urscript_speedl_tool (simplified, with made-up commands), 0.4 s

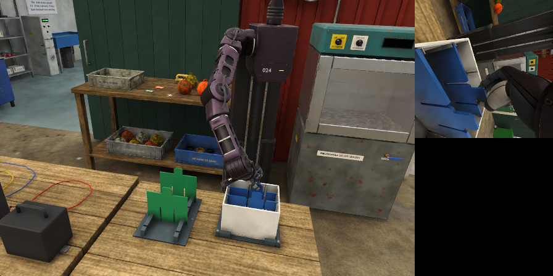R 210 607 873, 56 83 4, 7 -9 99, 10, tips 12 28 103, 20 51 105, 5 50 105, -8 34 51, -17 32 46. Base. Camera 1570, 2 43 90, 100 -4 0

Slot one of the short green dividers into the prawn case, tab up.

speedl(in_tool([-0.025, -0.073, -0.115, 0.42, -0.06, 0.62]), a=5)
rq_move(190)
set_thumb([-0.002, 0.004, 0.002])
set_index([0.000, 0.000, 0.000])
set_middle([0.000, 0.000, 0.000])
set_ring([-0.002, 0.000, 0.007])
set_little([0.000, 0.000, 0.002])
set_base([0.000, 0.000, 0.000])
